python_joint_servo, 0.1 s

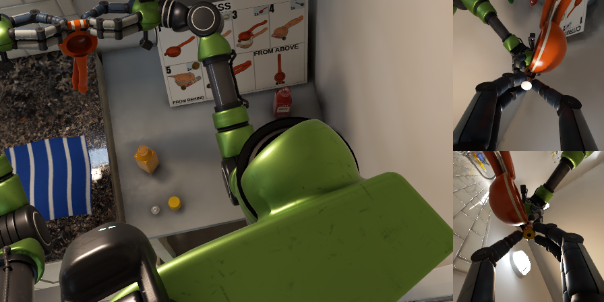R joints 22 15 98 77 -64 -126, 634 -198 488, 24 93 29, -93 13 36, 17, tips 0 -18 145, 12 16 147, -12 16 146. L joints -13 42 78 50 -76 -129, 653 -138 506, -33 -91 -24, 90 -23 -37, 5, tips 0 12 145, 12 -11 145, -12 -9 146. Torso joints 819. Base. Camera 8 -57 1347, 26 -20 -94, -61 -79 0
right.servo_j([0.384, 0.265, 1.713, 1.351, -1.109, -2.205])
right.gripper.move(0.017)
right.move_thumb(0.000, -0.018, 0.145)
right.move_index(0.012, 0.016, 0.147)
right.move_middle(-0.012, 0.016, 0.146)
left.servo_j([-0.234, 0.733, 1.367, 0.875, -1.333, -2.251])
left.gripper.move(0.005)
left.move_thumb(0.000, 0.012, 0.145)
left.move_index(0.012, -0.011, 0.145)
left.move_middle(-0.012, -0.009, 0.146)
torso.move(0.819)
base.move(0.000, 0.000, 0.000)

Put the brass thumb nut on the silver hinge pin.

right.servo_j([0.364, 0.211, 1.720, 1.568, -0.878, -2.703])
right.move_index(0.012, 0.016, 0.146)
right.move_middle(-0.012, 0.017, 0.146)
left.servo_j([-0.245, 0.787, 1.330, 0.736, -1.538, -1.906])
left.gripper.move(0.000)
left.move_thumb(0.000, -0.008, 0.135)
left.move_index(0.012, 0.005, 0.138)
left.move_middle(-0.012, 0.007, 0.139)
